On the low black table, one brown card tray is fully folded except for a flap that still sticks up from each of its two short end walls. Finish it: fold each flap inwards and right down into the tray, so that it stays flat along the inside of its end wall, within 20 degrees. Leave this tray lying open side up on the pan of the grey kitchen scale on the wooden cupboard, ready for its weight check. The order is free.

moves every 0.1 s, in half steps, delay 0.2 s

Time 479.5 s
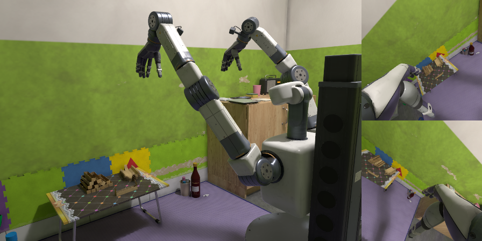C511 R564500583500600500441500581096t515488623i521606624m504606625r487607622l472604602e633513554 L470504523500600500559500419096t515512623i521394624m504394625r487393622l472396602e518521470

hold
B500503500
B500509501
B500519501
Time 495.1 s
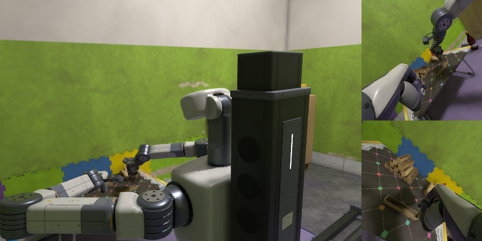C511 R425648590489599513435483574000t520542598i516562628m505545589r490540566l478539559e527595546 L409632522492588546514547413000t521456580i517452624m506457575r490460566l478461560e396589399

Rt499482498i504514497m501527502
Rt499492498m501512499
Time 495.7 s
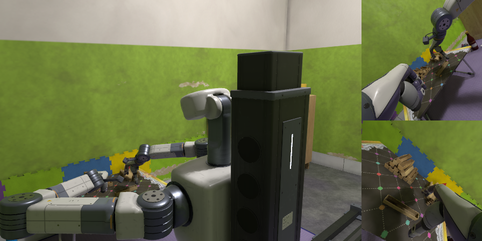C511 R425648590489599513435483574096t515488623i523606624m506605625r490540566l478538559e527595546 L409632522492588546514547413000t521456580i517452624m506457575r490460566l478461560e396589399

hold
R495500496t500515501i500491501m500490500
R491502496t500517501i500488501m500488500
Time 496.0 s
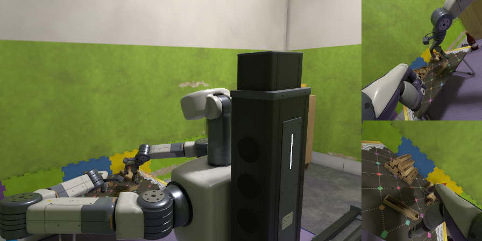C511 R425648590489599513435483574096t515488623i523606624m506606625r490540566l478538559e527595546 L409632522492588546514547413000t521456580i517452624m506457575r490460566l478461560e396589399

R483504492t500515501i500487500m500488500
R480508490t500513500i500488500m500488500
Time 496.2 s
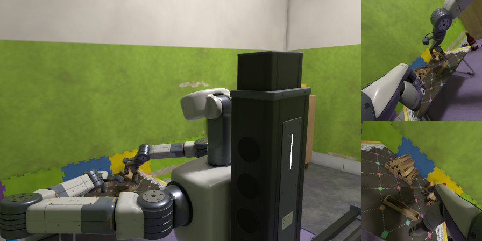C511 R424648589489599513435483574090t515495624i523600625m506601625r490540566l478538559e526595546 L409632522492588546514547413000t521456580i517452624m506457575r490460566l478461560e396589399

R480512490t500514500i500488500m500488500
R482514491500498500500t500513500i500487500m500488500
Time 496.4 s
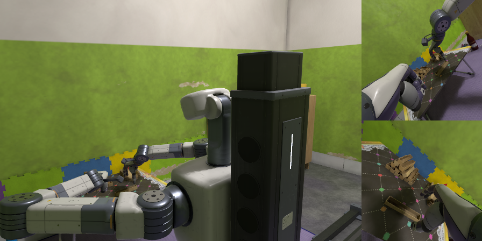C511 R422648588489599513435483574073t515504624i523592625m506593625r490540566l478538559e525595545 L409632522492588546514547413000t521456580i517452624m506457575r490460566l478461560e396589399

R483518492t500510500i500488500m500488500
R486518492t500502500i500495500m500490500
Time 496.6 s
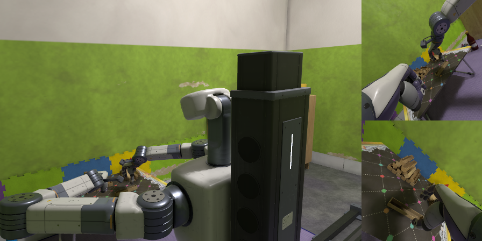C511 R420650587489599513435483574056t515513624i523584625m506585625r490540566l478538559e523596543 L409632522492588546514547413000t521456580i517452624m506457575r490460566l478461560e396589399

R489522494t500501500i500495500m500495500
R492524497i500499500m501500500
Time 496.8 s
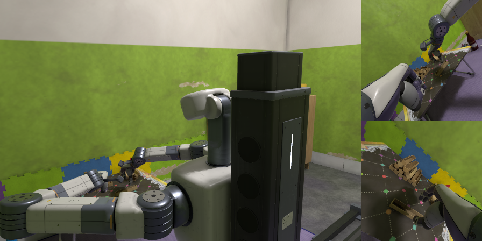C511 R419651587489599513435483574043t515519624i523577625m506578625r490540566l478538559e521597542 L409632522492588546514547413000t521456580i517452624m506457575r490460566l478461560e396589399

R495526496t500503500i500497500m500500499r500500498l501501498
R497524498t500501500i500499500m500499500r500501500l501501500
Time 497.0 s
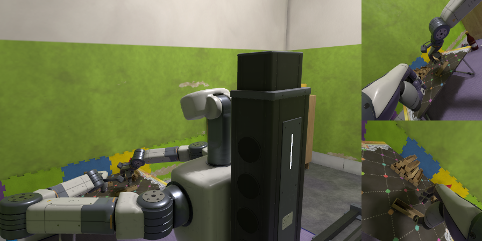C511 R418653586489599513435483574041t515519624i523575625m506574625r490540566l478538559e519598541 L409632522492588546514547413000t521456580i517452624m506457575r490460566l478461560e396589399

R497524500t500503500i500498500m500497500r500500498l500501499
R497526500i500499500m500500501r500500501l500500501
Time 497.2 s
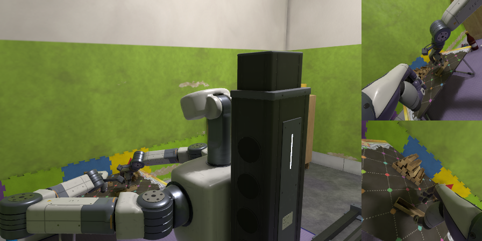C511 R417656586489599513435483574039t515520624i523574625m506575625r490540565l479539558e518599540 L409632522492588546514547413000t521456580i517452624m506457575r490460566l478461560e396589399

R498524499t500504500i500498500m500499500r500500499l500500499
R500518500t500499500i501500500r500500501l500500501
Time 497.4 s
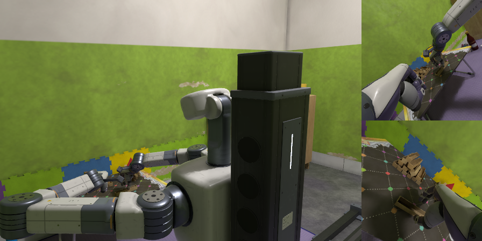C511 R417659586489599513435483574037t515521624i523573625m506573625r490540565l479540558e518601540 L409632522492588546514547413000t521456580i517452624m506457575r490460566l478461560e396589399

R500514500
R500512500i500501500
